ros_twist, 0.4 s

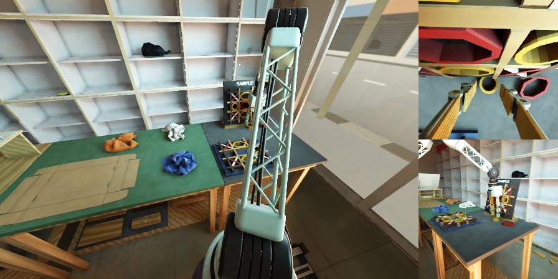R 442 -840 63, 8 -7 -99, -66 -75 0, 65. Base. Camera 37 145 651, 52 -59 -61, -75 -66 0

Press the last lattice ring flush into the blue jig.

twist: {linear: {x: -0.004, y: 0.000, z: -0.021}, angular: {x: 0.00, y: 0.00, z: 0.02}}
gripper: {position: 0.065}
cmd_vel: {linear: {x: 0.000, y: 0.000}, angular: {z: 0.000}}
